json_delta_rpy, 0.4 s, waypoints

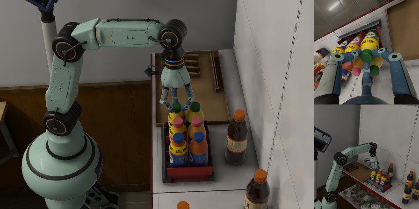R 420 -172 174, 1 -23 -97, 79 60 -13, 26, tips 0 -21 146, 19 12 146, -17 10 146. Base. Camera 393 -1190 1199, -3 71 -70, 100 -2 -6

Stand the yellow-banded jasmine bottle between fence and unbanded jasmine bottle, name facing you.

{"arm": {"position": {"x": 0.0, "y": 0.0, "z": -2.0}, "rotation": {"roll": 0.1, "pitch": 0.1, "yaw": 0.0}, "grip": 0.25, "thumb": {"thumb_x": 0.0, "thumb_y": -5.9, "thumb_z": 0.1}, "index": {"index_x": 4.6, "index_y": 2.4, "index_z": 0.2}, "middle": {"middle_x": -3.9, "middle_y": 2.3, "middle_z": 0.1}}, "base": {"forward": -0.1, "left": 0.0, "turn_left": 0.0}}
